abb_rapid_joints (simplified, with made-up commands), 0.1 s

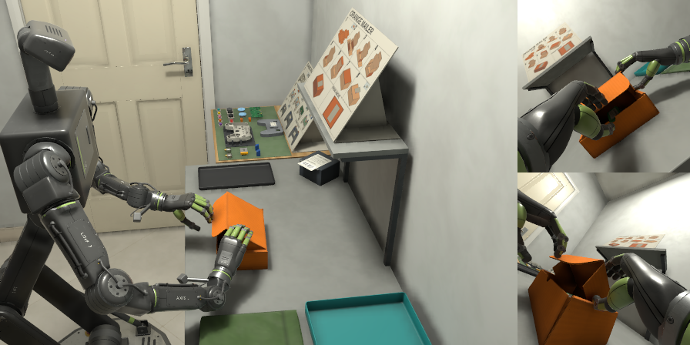R joints 30 37 -61 65 9 56 40, 503 -99 869, 43 83 -36, 20 31 93, 52, tips 16 18 124, 22 86 125, 4 85 125, -12 85 122, -27 87 110. L joints -6 19 -47 117 -53 -39 62, 403 8 870, 65 -19 -73, -70 20 -68, 40, tips 15 -19 125, 21 -74 126, 4 -74 126, -13 -75 121, -27 -77 109. Torso joints 460. Base. Camera 423 -1322 1850, 10 85 -52, 99 -13 -1
T_ROB_R: MoveAbsJ [30.0,36.6,-60.8,65.3,9.5,55.7,39.9], v10, fine, tool0;
T_ROB_R: g_MoveTo 51.8;
T_ROB_R: Set_thumb [15.6,18.5,123.5];
T_ROB_R: Set_index [21.6,85.8,124.7];
T_ROB_R: Set_middle [3.6,84.9,125.0];
T_ROB_R: Set_ring [-12.4,85.0,121.7];
T_ROB_R: Set_little [-27.3,87.2,109.6];
T_ROB_L: MoveAbsJ [-6.0,18.9,-47.3,117.4,-53.2,-39.4,61.9], v10, fine, tool0;
T_ROB_L: g_MoveTo 40.3;
T_ROB_L: Set_thumb [14.8,-18.8,124.7];
T_ROB_L: Set_index [21.1,-74.0,125.7];
T_ROB_L: Set_middle [3.5,-74.3,125.6];
T_ROB_L: Set_ring [-12.6,-75.3,121.4];
T_ROB_L: Set_little [-27.5,-77.1,109.4];
Set_torso [460.2];
Set_base [0.0,0.0,0.0];

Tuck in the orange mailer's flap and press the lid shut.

T_ROB_R: MoveAbsJ [29.5,35.0,-60.8,62.8,9.3,57.1,38.9], v100, fine, tool0;
T_ROB_R: g_MoveTo 82.2;
T_ROB_R: Set_thumb [14.6,-12.8,121.0];
T_ROB_R: Set_index [20.6,84.7,124.7];
T_ROB_R: Set_middle [3.6,84.6,125.0];
T_ROB_R: Set_ring [-12.4,84.9,121.7];
T_ROB_R: Set_little [-27.2,87.1,109.6];
T_ROB_L: MoveAbsJ [-8.1,16.3,-44.1,111.3,-67.5,-31.5,73.9], v300, fine, tool0;
T_ROB_L: g_MoveTo 40.4;
T_ROB_L: Set_thumb [14.7,-19.1,124.7];
T_ROB_L: Set_index [21.2,-74.1,125.7];
T_ROB_L: Set_middle [3.5,-74.4,125.7];
T_ROB_L: Set_ring [-12.5,-75.2,121.4];
T_ROB_L: Set_little [-27.5,-77.3,109.4];
Set_base [0.0,0.2,0.0];
